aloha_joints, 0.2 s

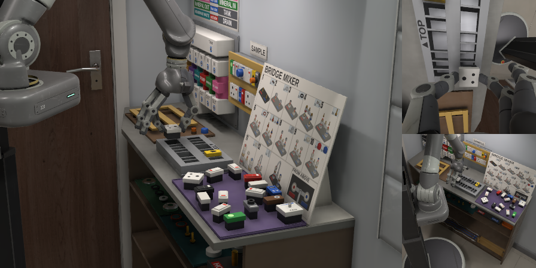R joints -64 34 -11 114 1 44 172, 324 382 88, -7 -6 -100, -75 -65 9, 39, tips 0 -33 175, 30 95 176, 0 29 178, -30 94 176. Torso joints 853. Base. Camera 1068 -1284 633, -35 89 -30, 93 36 0
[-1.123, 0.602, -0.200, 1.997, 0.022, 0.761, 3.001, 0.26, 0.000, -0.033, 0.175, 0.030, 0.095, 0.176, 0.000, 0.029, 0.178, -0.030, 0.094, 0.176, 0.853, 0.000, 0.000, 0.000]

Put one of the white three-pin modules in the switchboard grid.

[-1.126, 0.610, -0.208, 2.002, 0.048, 0.745, 2.985, 0.16, 0.000, -0.016, 0.170, 0.030, 0.094, 0.176, 0.000, 0.005, 0.169, -0.030, 0.094, 0.176, 0.853, 0.000, 0.000, 0.000]
